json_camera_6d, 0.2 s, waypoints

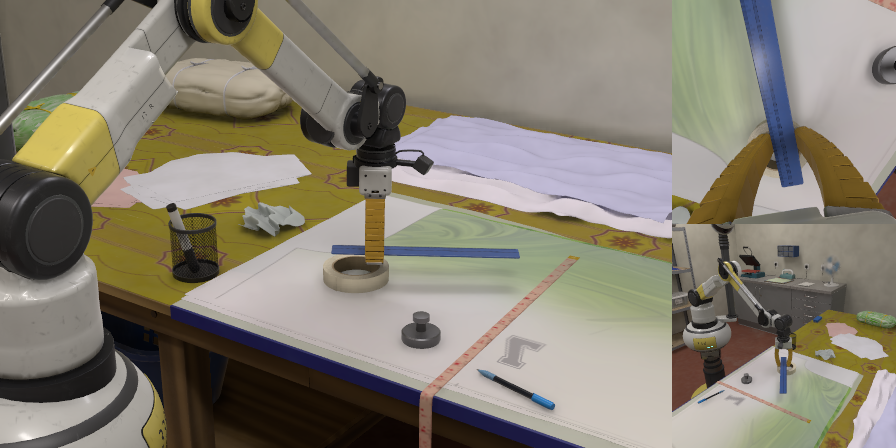R 65 51 1875, 0 93 38, -5 38 -92, 31. Camera 813, -2 -93 -38
{"arm": {"position": [0.065, 0.051, 1.875], "rotation": [0.999, 0.016, -0.046, -0.048, 0.378, -0.925], "gripper": 0.031}}

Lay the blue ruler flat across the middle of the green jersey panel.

{"arm": {"position": [0.102, 0.060, 1.851], "rotation": [0.981, -0.080, 0.178, 0.195, 0.360, -0.912], "gripper": 0.021}}
